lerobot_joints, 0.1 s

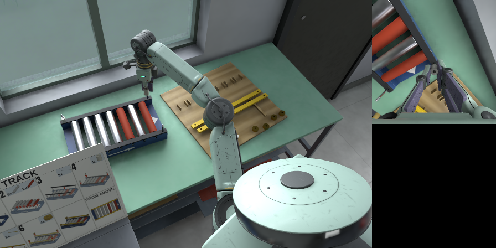R joints 42 111 -89 51 -74 104 -28, 846 -159 103, 0 0 -100, 64 -77 0, 13. Torso joints 605. Base. Camera 132 343 1083, 40 -42 -81, -67 -74 5
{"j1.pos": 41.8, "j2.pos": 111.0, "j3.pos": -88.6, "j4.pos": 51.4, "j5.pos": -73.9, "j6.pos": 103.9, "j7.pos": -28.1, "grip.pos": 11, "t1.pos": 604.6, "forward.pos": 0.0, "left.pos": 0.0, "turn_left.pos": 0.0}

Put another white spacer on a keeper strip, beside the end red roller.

{"j1.pos": 42.1, "j2.pos": 111.0, "j3.pos": -88.5, "j4.pos": 52.0, "j5.pos": -73.8, "j6.pos": 103.9, "j7.pos": -27.9, "grip.pos": 6, "t1.pos": 604.6, "forward.pos": -0.1, "left.pos": 0.0, "turn_left.pos": 0.0}
